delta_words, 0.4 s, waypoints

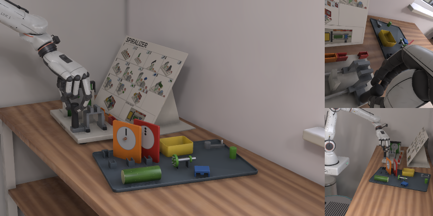R -293 512 1723, 0 100 1, 93 0 -37, 21, tips 22 45 176, 34 88 178, 9 87 177, -15 60 81, -31 59 74. Base. Camera 1450, 1 29 96, 100 -2 0

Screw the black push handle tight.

R left 1 down 3 away 1 tipnear 1 cw 12 close 15t501511497i499494498m500495498r500500500l501499501
